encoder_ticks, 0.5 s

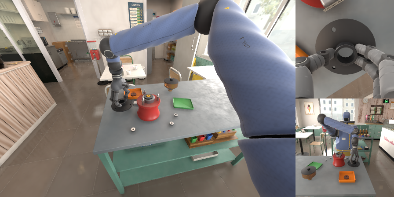R joints 121 9 -112 98 -69 28 38, 728 101 918, 0 0 -100, -76 65 0, 42, tips 0 -32 176, 15 32 178, -15 33 178. Torso joints 501. Camera 145 -13 1335, 82 -10 -57, -12 -99 0
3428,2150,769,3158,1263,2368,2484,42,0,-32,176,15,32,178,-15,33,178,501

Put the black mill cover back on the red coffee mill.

3535,2168,763,3147,1239,2479,2444,28,0,-12,170,15,16,174,-15,16,174,502
